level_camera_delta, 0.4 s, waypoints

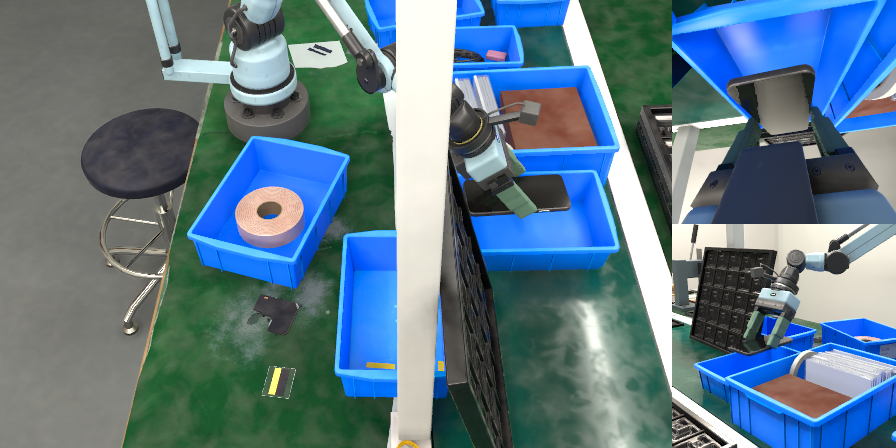R 223 817 826, 57 82 2, -3 0 100, 72. Camera 927, -4 73 69, 100 6 0

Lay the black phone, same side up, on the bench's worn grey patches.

R497488502500500500490
